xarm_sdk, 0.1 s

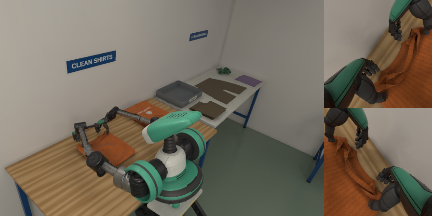R 743 -88 851, -9 -3 -100, 90 42 -9, 63, tips 15 8 124, 21 86 126, 4 86 125, -12 86 122, -27 88 109. L 742 93 853, -9 4 -100, -92 38 10, 63, tips 15 -8 124, 21 -86 126, 4 -85 125, -13 -86 122, -27 -88 109. Base. Camera -413 795 1964, 50 -70 -51, -76 -63 11
right.set_servo_cartesian([742.7, -87.5, 851.0, -174.6, -0.8, 114.7])
right.set_gripper_position(554)
right.move_thumb(15.0, 7.9, 124.3)
right.move_index(20.8, 85.6, 125.7)
right.move_middle(4.2, 85.5, 125.5)
right.move_ring(-12.3, 86.0, 121.6)
right.move_little(-27.3, 87.7, 109.5)
left.set_servo_cartesian([741.6, 92.5, 853.1, 174.4, 0.0, -112.7])
left.set_gripper_position(554)
left.move_thumb(15.1, -7.9, 124.2)
left.move_index(21.2, -85.6, 125.5)
left.move_middle(3.8, -85.4, 125.4)
left.move_ring(-12.7, -86.2, 122.1)
left.move_little(-27.5, -87.6, 109.4)
base.move(0.0, 0.0, 0.0)

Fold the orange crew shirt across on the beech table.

right.set_servo_cartesian([742.5, -88.3, 841.5, -174.6, -0.8, 114.7])
right.set_gripper_position(559)
right.move_thumb(15.1, 7.0, 124.3)
right.move_index(20.8, 85.9, 125.2)
right.move_middle(4.3, 85.7, 125.0)
right.move_ring(-12.7, 85.3, 121.5)
right.move_little(-27.2, 87.8, 109.4)
left.set_servo_cartesian([740.9, 94.5, 843.5, 174.4, 0.0, -112.7])
left.set_gripper_position(557)
left.move_thumb(15.2, -7.8, 124.4)
left.move_index(21.0, -85.3, 125.8)
left.move_middle(4.1, -85.8, 125.2)
left.move_ring(-12.7, -86.3, 122.1)
left.move_little(-27.4, -87.7, 109.4)
base.move(-0.1, 0.0, 0.0)
